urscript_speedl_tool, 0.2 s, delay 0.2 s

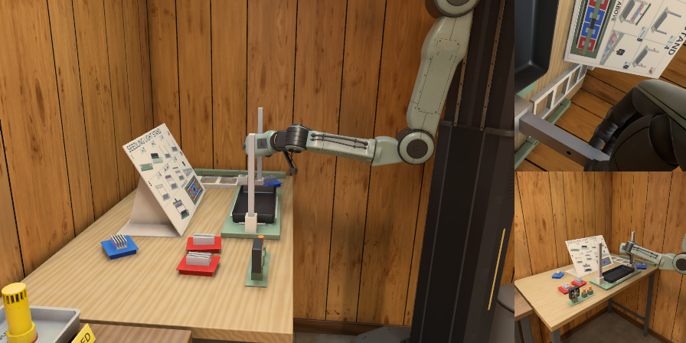R 12 314 1415, 4 27 96, -100 6 2, 11, tips 20 40 148, 27 70 150, 6 70 149, -16 68 145. Base. Camera 489, 0 27 96, 100 -1 0

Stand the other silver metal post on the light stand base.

speedl(in_tool([0.024, 0.002, 0.007, 0.00, 0.00, 0.00]), a=5)
rq_move(255)
set_thumb([0.000, 0.000, 0.000])
set_index([0.000, 0.000, 0.000])
set_middle([0.000, 0.000, 0.000])
set_ring([0.000, 0.000, 0.000])
set_base([0.000, 0.000, 0.00])
